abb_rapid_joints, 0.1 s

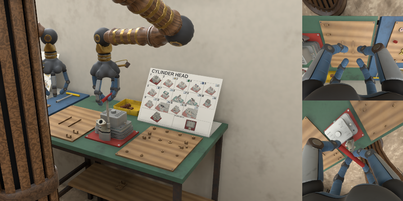R joints 0 60 -103 97 58 -83 -107, 413 208 222, 0 0 -100, -87 -50 0, 103, tips 0 -61 178, 14 0 178, 0 62 178, -13 0 178. L joints 103 83 -137 121 54 -56 9, 309 525 189, 0 0 -100, -91 42 0, 46, tips 0 33 179, 33 0 179, 0 -33 179, -33 0 179. Torso joints 663. Base. Camera -441 -1088 807, 61 70 -36, 75 -66 0
T_ROB_R: MoveAbsJ [0.0,60.0,-102.6,97.1,58.0,-82.8,-107.3], vmax, fine, tool0;
T_ROB_R: g_MoveTo 102.9;
T_ROB_R: Set_thumb [0.0,-60.9,177.8];
T_ROB_R: Set_index [14.4,-0.3,177.7];
T_ROB_R: Set_middle [0.0,61.6,177.9];
T_ROB_R: Set_ring [-12.9,-0.1,178.0];
T_ROB_L: MoveAbsJ [102.5,82.5,-137.4,121.4,53.8,-56.4,8.9], vmax, fine, tool0;
T_ROB_L: g_MoveTo 46.0;
T_ROB_L: Set_thumb [0.0,32.9,178.8];
T_ROB_L: Set_index [32.7,0.2,178.9];
T_ROB_L: Set_middle [0.1,-32.7,178.6];
T_ROB_L: Set_ring [-32.7,-0.1,179.0];
Set_torso [662.9];
Set_base [0.0,0.0,0.0];

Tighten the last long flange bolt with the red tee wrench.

T_ROB_R: MoveAbsJ [-0.8,63.6,-105.7,97.2,61.3,-79.0,-127.0], vmax, fine, tool0;
T_ROB_R: g_MoveTo 88.2;
T_ROB_R: Set_thumb [1.0,-31.0,168.9];
T_ROB_R: Set_index [-19.6,-0.3,152.7];
T_ROB_R: Set_middle [0.8,20.4,164.8];
T_ROB_R: Set_ring [18.2,-0.2,154.9];
T_ROB_L: g_MoveTo 46.3;
T_ROB_L: Set_index [33.2,0.1,178.9];
T_ROB_L: Set_middle [0.1,-33.0,178.7];
T_ROB_L: Set_ring [-33.1,-0.2,179.1];
Set_base [-0.1,0.0,0.0];
